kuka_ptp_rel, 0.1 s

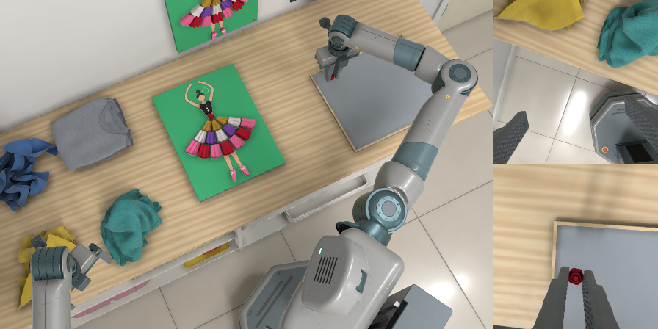R joints 103 91 -105 101 -91 89 43, 433 -640 882, -1 0 -100, -53 -85 1, 19. L joints 122 52 -104 102 -68 98 -130, 561 322 1104, 0 0 -100, 0 -100 0, 128. Torso joints 641. Base. Camera 118 228 2479, 21 -27 -94, -81 -59 -1

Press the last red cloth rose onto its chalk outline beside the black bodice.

R: PTP_REL {A1 -0.42, A2 -3.07, A3 -0.10, A4 -0.95, A5 0.62, A6 -0.86, A7 1.80}
R: GRIP(12.9)
